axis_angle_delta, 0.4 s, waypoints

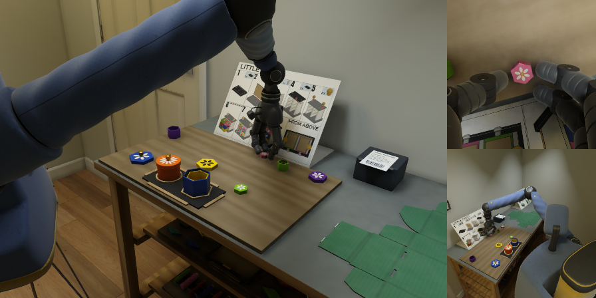R 833 75 34, 0 1 -100, -12 99 1, 30, tips 0 -27 176, 15 25 178, -15 26 178. Base. Camera 300 -876 545, 33 84 -42, 93 -36 2

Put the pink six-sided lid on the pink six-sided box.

position: 0.0 0.0 -0.2; rotation: 0.88 0.11 0.46 0.1; gripper: 1.8; thumb: 0.0 0.6 0.0; index: 0.0 -0.6 0.0; middle: 0.0 -0.7 0.0
base: 0.0 0.0 0.0
